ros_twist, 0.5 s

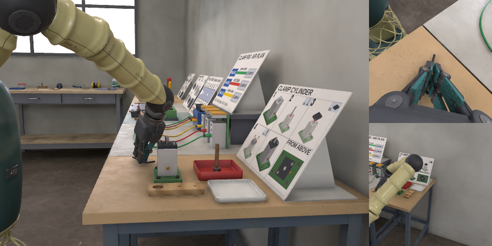R 568 141 27, -34 37 -86, 74 67 -1, 5. Camera 810 -923 315, -9 98 -16, 100 9 1

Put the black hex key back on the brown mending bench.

twist: {linear: {x: -0.001, y: -0.001, z: -0.001}, angular: {x: 0.00, y: 0.01, z: 0.00}}
gripper: {position: 0.020}
